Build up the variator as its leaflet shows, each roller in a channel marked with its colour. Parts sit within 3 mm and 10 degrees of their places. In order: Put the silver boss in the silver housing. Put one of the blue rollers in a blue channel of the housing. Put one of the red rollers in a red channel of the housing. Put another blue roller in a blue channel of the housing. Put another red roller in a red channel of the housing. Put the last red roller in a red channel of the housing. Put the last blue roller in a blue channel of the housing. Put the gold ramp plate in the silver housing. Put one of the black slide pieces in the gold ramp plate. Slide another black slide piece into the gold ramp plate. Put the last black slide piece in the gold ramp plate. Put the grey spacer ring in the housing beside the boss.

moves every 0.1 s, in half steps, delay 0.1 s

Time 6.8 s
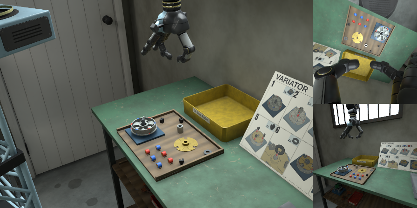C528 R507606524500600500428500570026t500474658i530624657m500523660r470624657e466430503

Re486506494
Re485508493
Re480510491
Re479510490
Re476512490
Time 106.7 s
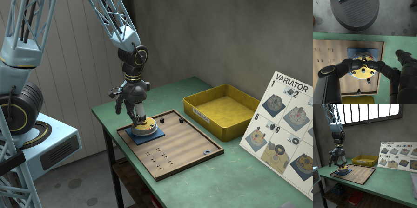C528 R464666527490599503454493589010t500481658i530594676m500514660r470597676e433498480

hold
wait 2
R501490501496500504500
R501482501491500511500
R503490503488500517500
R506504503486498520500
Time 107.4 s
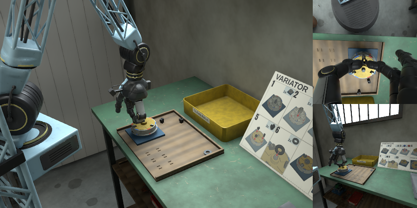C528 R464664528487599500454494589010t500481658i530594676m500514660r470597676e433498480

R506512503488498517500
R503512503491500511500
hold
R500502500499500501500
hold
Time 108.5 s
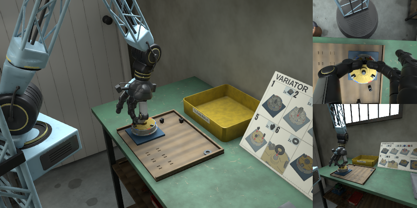C528 R464667528474596491454496589010t500481658i530594676m500514660r470597676e443503483

R497506500
R496506501
R496506501
R497506500
R499504499
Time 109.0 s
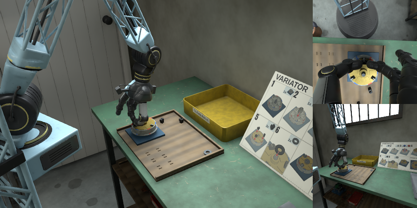C528 R464669528474596491454496589010t500481658i530594676m500514660r470597676e445504484

R500502497
R501502496
hold
R499504499
R499506501
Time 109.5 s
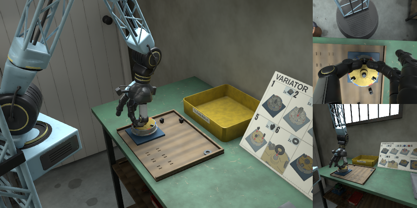C528 R464670527474596491454496589010t500482658i530594676m500514660r470597676e445505484

R499506501
R500508500
R500506500
hold
hold
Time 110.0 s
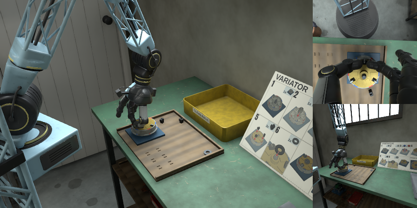C528 R464671527474596491454496589010t500482658i530594676m500514660r470597676e447506484

hold
Rt500502499m500497499r500499500
Rt500500499m500499500r500499500
Rt500499500m500501500r500501500
Rr500501500
Rt500498500m500502500
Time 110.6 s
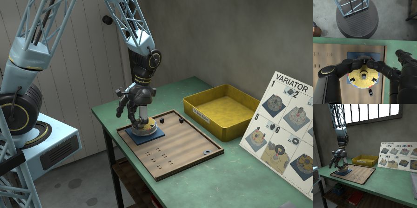C528 R464671527474596491454496589010t500481658i530594676m500514660r470596676e447506484

Rt500498500i500513493m500504500r500513492
Ri500517491r500520487
Ri500522488r500520487
Ri500514491r500514490
Ri500512491r500509493
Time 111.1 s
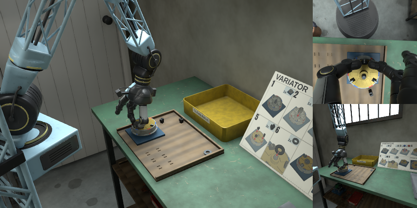C528 R464671527474596491454496589016t500479658i530612667m500518660r470614665e447506484

Ri500505496r500506495
Ri500509492
Ri500505496
R504488504500502500500r500501499
R510468510500504497500
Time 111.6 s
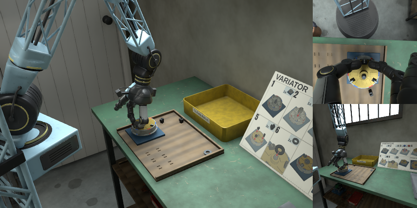C528 R464671527474596491454496589016t500479658i530624657m500519660r470624658e447506484

R531458526502518493500i500501499
R559466552506538486500
R581486569507554479500t500499500m500501500
R584506575507560473500
R574526567505556473500m500501500
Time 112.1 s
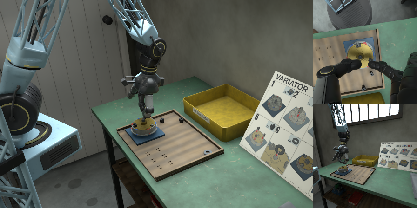C528 R475664537482598500478496597016t500479658i530623658m500519660r470625657e442503485

R560542556503546477500t500499500
R542548537502532484500
R522544520502518490500
R507530507502508493500
R501514501
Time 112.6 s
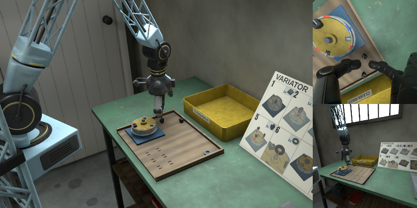C528 R490673550499600505514495599018t500478658i530623658m500520660r470625657e446508499

R499504499
hold
hold
hold
R500516500500506500500
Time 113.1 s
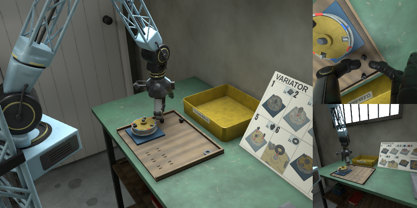C528 R490675550501600506515494599018t500478658i530623658m500520660r470625657e446509500

R500530500500514500500
R500534500
R500524500
R500512500
R499504501
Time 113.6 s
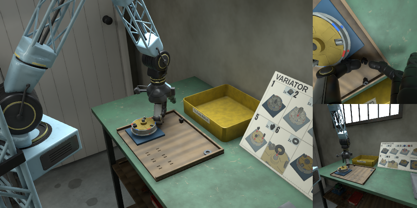C528 R490682550501600506521494598018t500478658i530623658m500520660r470625657e449512504

hold
Rt500502500m500498500
Rt500505500m500495500
hold
Rt500504500m500495500
Rt500499500i500501499m500498499
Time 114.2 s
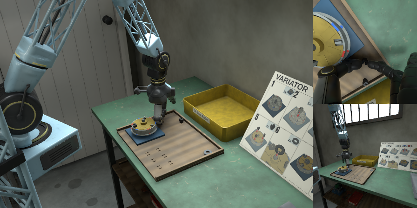C528 R490682551501600506521494598012t500481658i530623658m500517660r470625657e450512504

Rt500501498i500499500m500495497r500497503
Ri500496503r500493506
Rt500503499i500495504m500495498r500493506
Rt500503499i500497503r500493506
Ri500498502m500495498r500492506
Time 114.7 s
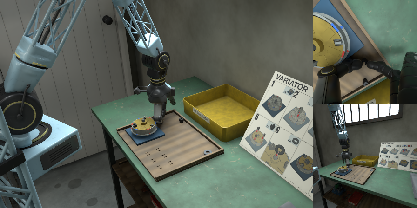C528 R490682551501600505521494598010t500481657i530615665m500515659r470619662e449512504

Rt500504498i500497502m500494497r500492506
R500498500i500495503r500494505
R499478499500502500500i500496502r500494504
R497452494499504499500t500503499m500495498r500497502
R490424479497514497500t500502499i500504497m500497499r500500499
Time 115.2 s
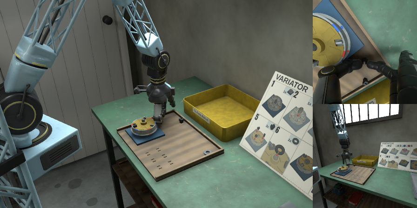C528 R490681551501600505521494598010t500482657i530607671m500515659r470611668e448511503

R482410462496526496500i500509494r500507495
R471424433494534494500i500510493r500509494
R464454415494536494500m500496498
R464490418493530496500t500503499r500505496
R471514430494522497500i500504497m500495498r500500499
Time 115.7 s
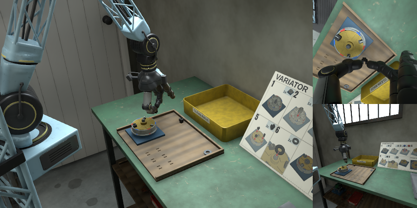C528 R484662537507600502543495590010t500482657i530608670m500515660r470611668e427498494

R484526457496514499500i500502499m500494497r500498501
R492526480t500504498i500501499r500492505
R497516494t500503498r500492505
R499506499m500496498r500492505
Rt500502499i500498501m500498499r500497502
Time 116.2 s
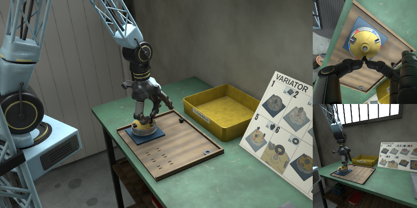C528 R480666527508600498553497585010t500481658i530608670m500514660r470606671e426497495

Ri500499500r500500499
Rr500504497
Rr500505497
hold
Ri500502499r500503498
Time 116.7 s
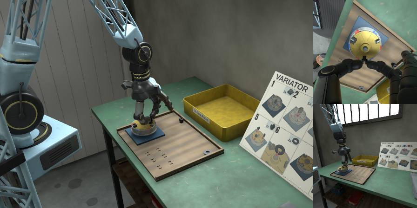C528 R480666527508600498553497585010t500482658i530607670m500515660r470604671e426498495

hold
R501502499499502501500
R503504500497504503500
R503506500
R501506499
R500506497
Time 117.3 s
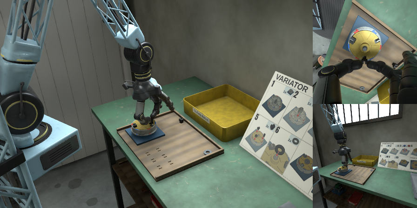C528 R480667527507600497555499584010t500482658i530609669m500515660r470608669e427498496

R500506497
R500506497
R501504499
R503502503
R504502504
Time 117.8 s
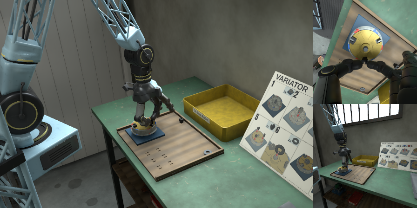C528 R480669526507600497554499584010t500482658i530609669m500515660r470609669e428499497

hold
R500502500
R499504499
R499506499
R499508499
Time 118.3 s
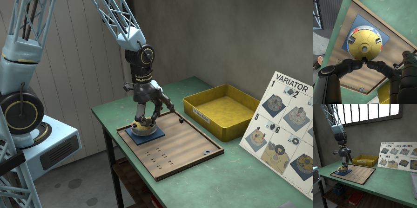C528 R481669527507600497554499584010t500482658i530609669m500515660r470609669e429499497

R499508501
R499506501
R500498500t500503499i500499500m500496499
Ri500497501r500498501
Ri500497502r500497502
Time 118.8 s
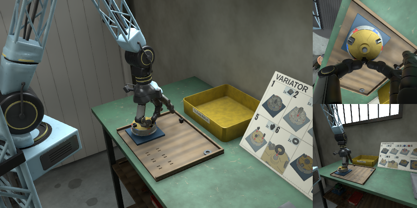C528 R481670527507600497554499584010t500482657i530609669m500515659r470609669e429500498

Ri500497502r500497502
hold
hold
R499496501t500502499i500501500r500501500
R499492501i500502499r500502499
Ri500503498r500503498
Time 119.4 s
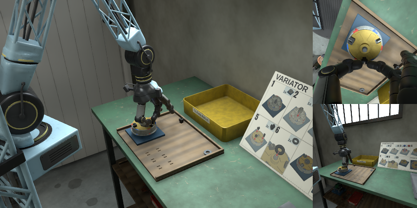C528 R481670527507600497554499584010t500482658i530606671m500515660r470606671e429499497

R501500501
hold
hold
R499500499
R497502494
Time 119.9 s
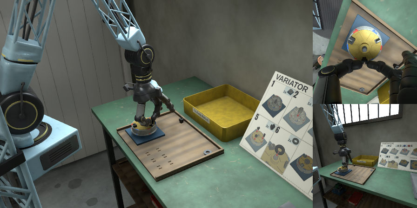C528 R481669527507600497554499584010t500482658i530608669m500515660r470609669e429499497

R497502494
hold
R500502500i500501499
R501502501i500499500m500496498r500499501
Ri500498501r500498501
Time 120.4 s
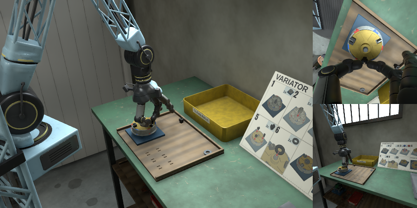C528 R480669526507600497554499584010t500482658i530609669m500515660r470609669e429499497

Ri500499501m500497498r500499501
R499500501i500501500r500501500
Rr500502499
Ri500501499
Rr500502498
Rr500501499
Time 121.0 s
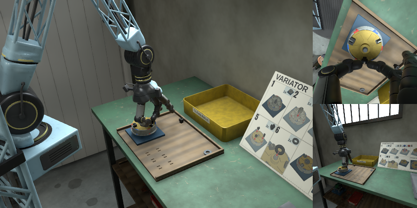C528 R480670527507600497554499584010t500482658i530608669m500515660r470609669e429499497

R500504500
R500506500
R500508500
R500508500m500496499r500499501
R500498500i500498502m500495499r500497502
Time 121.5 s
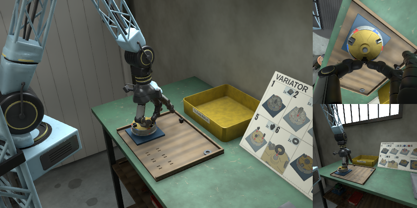C528 R481670527507600497554499584010t500482657i530609668m500515659r470610668e429500498

Ri500496503r500495503
Rt500503499i500495503
Ri500496502r500496502
hold
hold
Rt500502499i500501499m500497499r500501499
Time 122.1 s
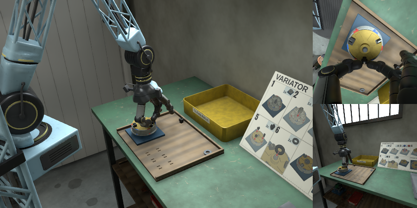C528 R480670527507600497554499584010t500482658i530603672m500514660r470604672e429499497

R500496500i500503498r500503498
R500488500i500504498r500504498
R500482500i500504498r500504498
R500482500
R500488500
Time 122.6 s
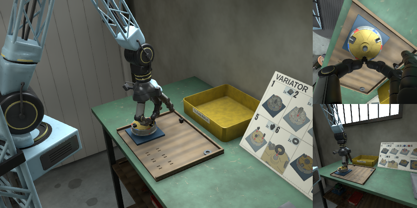C528 R480668527507600497554499584010t500482658i530607670m500514660r470607670e427498496

hold
Ri500502499m500497498r500501499
hold
hold
hold
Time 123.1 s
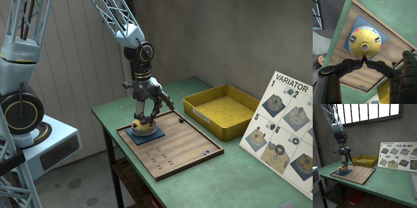C528 R480666527507600497554499584010t500482658i530610668m500514660r470609669e426498495

R500500500499500496500
R500500500494500489500
R496500501489498483500e474498531
R496502501488498481500i500499500
R499502501489500480500t500503498i500497501m500496498r500498501e468502539
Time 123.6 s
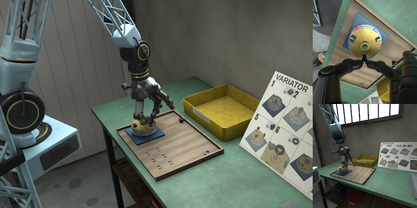C528 R480666527514599493554498584010t500482658i530610668m500514660r470609668e423497499

R499504501493500487500i500495503m500495497r500495503
R497506503t500504498i500493504m500494497r500494504
R500508500i500493504m500495497r500493504
R500508500t500502499i500496502m500497499r500496502
R500506497i500502499r500501499
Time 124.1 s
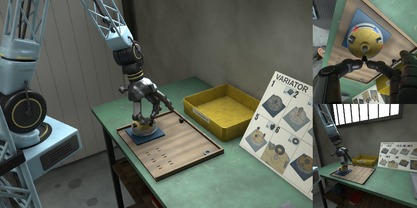C528 R480667527522597488554498584010t500482658i530604672m500514660r470604671e420498505

R501506496i500505497r500505497
Ri500506497r500506497
R501504499
R501504501i500503498r500503498
R503502503
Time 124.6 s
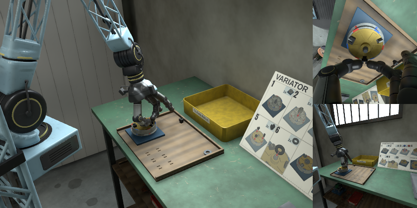C528 R480669527522597488554498584010t500482658i530607670m500514660r470607670e421499506

R503502503
R501502501
R500504500
R499506499i500501500m500497498r500501500
R499508499
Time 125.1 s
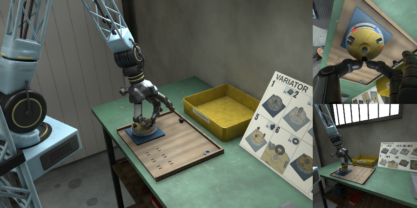C528 R481670527522597488554498584010t500482658i530608669m500514660r470609668e421499507

R499508499
hold
hold
hold
Rt500501499m500498499
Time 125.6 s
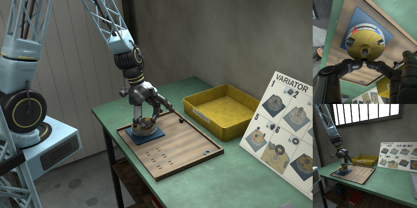C528 R480671527522597488554498584010t500482658i530609669m500514660r470610668e422500508

Rt500501500m500499500
Rt500499500m500501500
hold
Rt500498500m500502500
Rt500497500i500507495m500504500r500507495
Rt500498500i500511492r500511492
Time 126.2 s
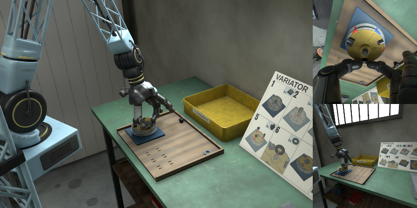C528 R480671527522597488554498584011t500481658i530609669m500515660r470610668e422500508

Ri500512491r500511491
Ri500508493r500508493
Ri500505496r500505496
hold
Ri500502498r500502499
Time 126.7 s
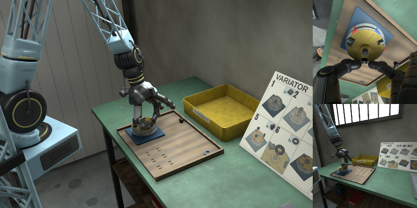C528 R480671527522597488554498584017t500479658i530623659m500519660r470623658e422500508

hold
R501490501500502500500
R501466501500506500500i500504496
R510444504501520501500i500505496
R525430514504546504500
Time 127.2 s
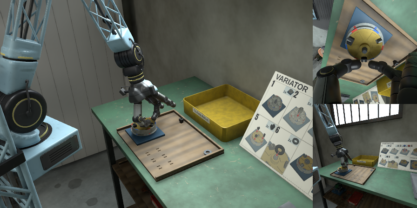C528 R481668527522597488555498583017t500479658i530621660m500519660r470624658e420499506

R538432527506566509500t500499500i500503497m500501500
R546446533506576509500
R549466536507578507500
R552484536508578506500
R553494535510576504500
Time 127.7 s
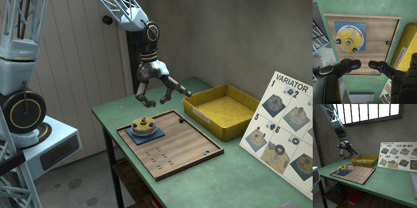C528 R490653533509598484592498539018t500478658i530625657m500520660r470624658e420498502

R552506533510576502500
R549516533510576499500
R546528530510574499500
R543538527510574496500
R538550525510574496500
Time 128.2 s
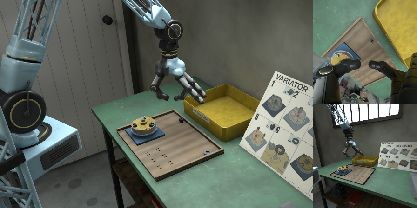C528 R503655542498600491595499469019t500478658i530625656m500520660r470624658e431505511

R529558522509570494500
R522564514507560493500
R514558509506544494500
R504548504504526496500
R500532500
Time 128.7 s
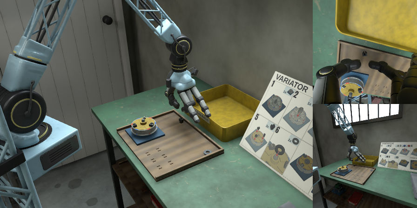C528 R510670548499600499562500421019t500478658i530625656m500520660r470624658e440514521

R500514500500502497500
hold
hold
hold
hold
